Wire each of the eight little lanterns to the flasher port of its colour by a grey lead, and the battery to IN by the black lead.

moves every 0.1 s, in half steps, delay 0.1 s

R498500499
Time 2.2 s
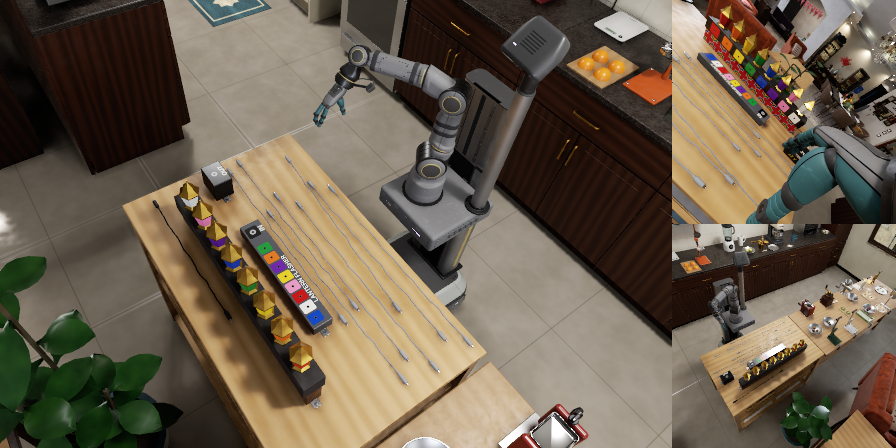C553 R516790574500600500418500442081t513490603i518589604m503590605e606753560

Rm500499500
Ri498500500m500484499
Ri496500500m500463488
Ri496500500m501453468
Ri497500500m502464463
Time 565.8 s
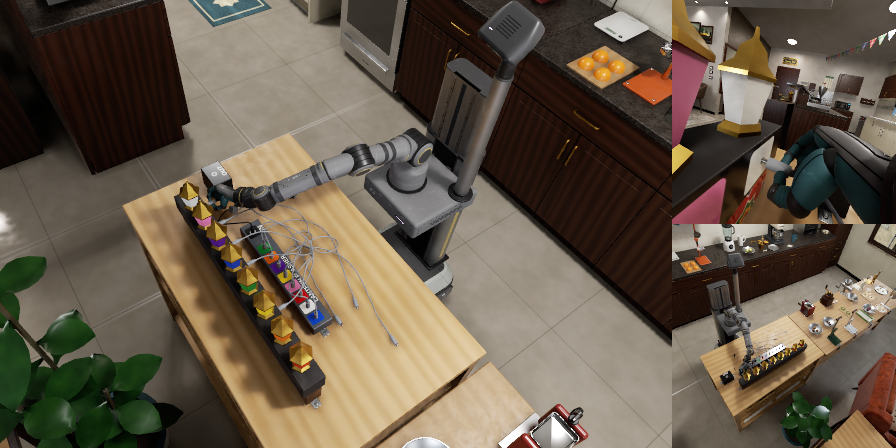C553 R420841521436576488448469579001t514529590i515547591m505537554e536795533

R494498495498512504500
R492498494497514505500
R489500490497514505500
R487498489
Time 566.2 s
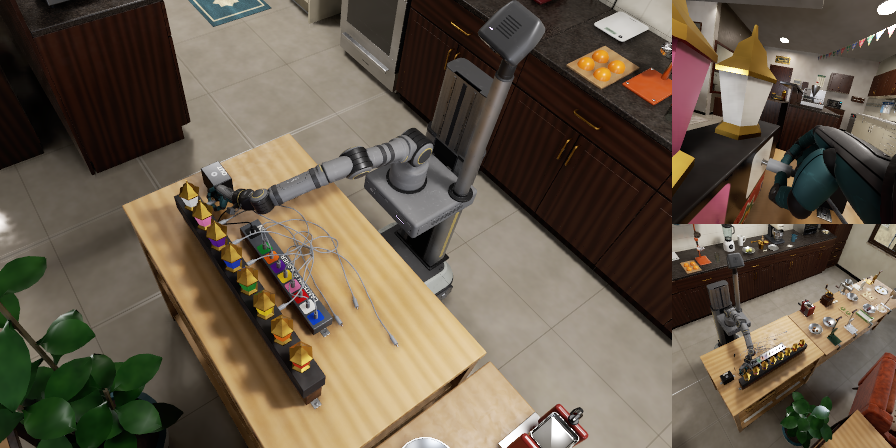C553 R419841521435575491453468582001t513529590i515547591m505537553e535799534

R487498489
R487498489
R487500489500500500500
hold
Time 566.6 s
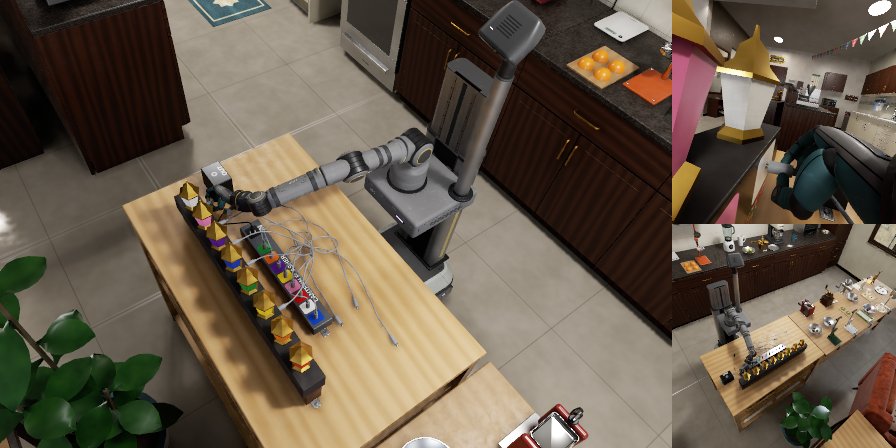C553 R417841520433574493456469584000t511530589i516547591m505537552e532806535

hold
hold
hold
R498500495
R502500496t506519488i504481487
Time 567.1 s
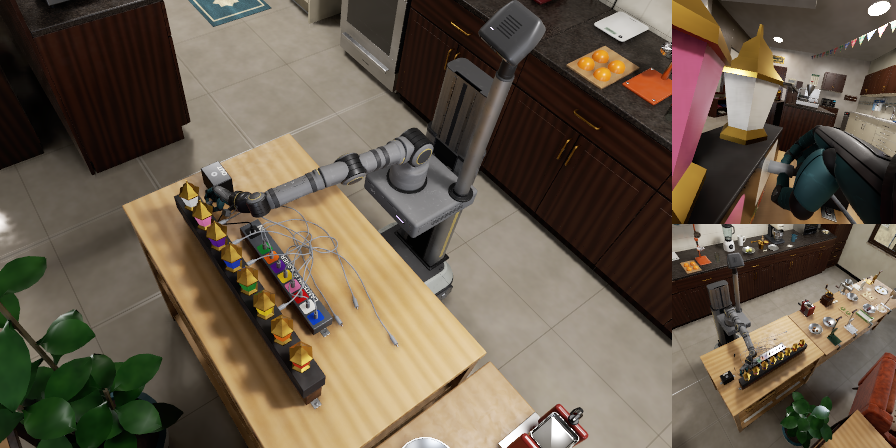C553 R417841520433574494457468585000t511530589i516547590m505537552e531810537

R504500497t502507497i501492497
Rt500499500i500499500
Rt500499500i500501500
Rt500499499i500501499
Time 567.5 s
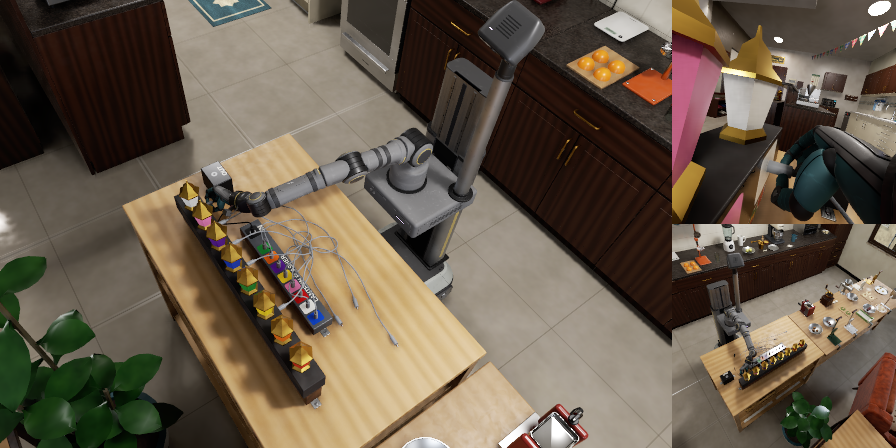C553 R417841520433574493457468584002t510528590i515548591m505537553e532806535

Rt500498499i500501499
Rt500495500i499505499m500500501
Rt502491501i499509500m500499505
Rt503495501i499509500
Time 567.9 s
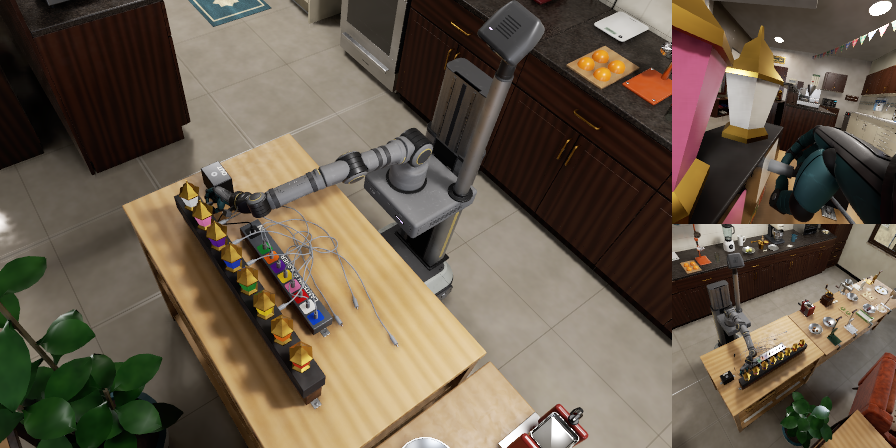C553 R417841519433574493456468584006t510525589i515551591m505537553e532806535

Ri499505501m500500505
R501498503t502501500m500500504
R506490501i500499500m500501505
R514478503i500499500m500501505
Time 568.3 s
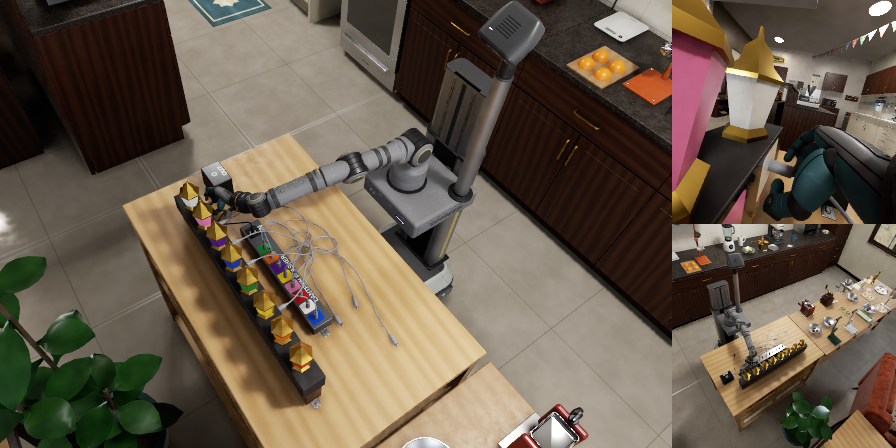C553 R418841519433574493456468584015t513520590i514559591m505537558e532806535

R530462506m500500505
R545446513m500500501
R558438527
R565434539m500500499e564386501
